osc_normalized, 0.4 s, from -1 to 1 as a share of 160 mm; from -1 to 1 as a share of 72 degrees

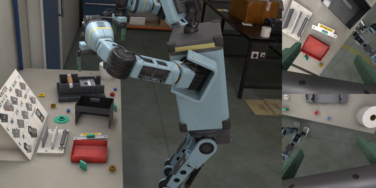R 478 -340 371, 0 0 -100, 62 -78 0, 110. L 479 198 366, 0 0 -100, -84 -54 0, 110. Base. Camera 51 1611 959, 12 -89 -44, -98 -17 7

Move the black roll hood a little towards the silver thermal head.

[0.000, 0.000, 0.000, 0.000, 0.000, 0.000, -1.00, 0.000, 0.000, 0.000, 0.000, 0.000, 0.000, -1.00, 0.145, -0.298, 0.071]
